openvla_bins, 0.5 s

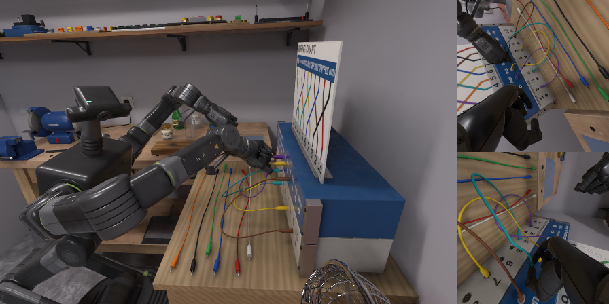R 142 60 757, 82 57 10, 7 -26 96, 1, tips 18 35 107, 19 56 109, 7 46 62, -11 43 55, -22 42 51. L 19 -89 974, 63 26 73, -49 -59 64, 12, tips 17 -28 106, 17 -66 108, 7 -44 74, -10 -40 66, -21 -39 60. Base. Camera 513, -4 -91 -41

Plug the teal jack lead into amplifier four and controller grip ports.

133 128 128 128 127 131 0 128 128 128 128 128 128 128 128 128 128 128 128 128 128 128 128 128 128 128 128 128 32 128 128 128 128 128 128 128 128 128 128 128 128 128 128 128 128 128 128
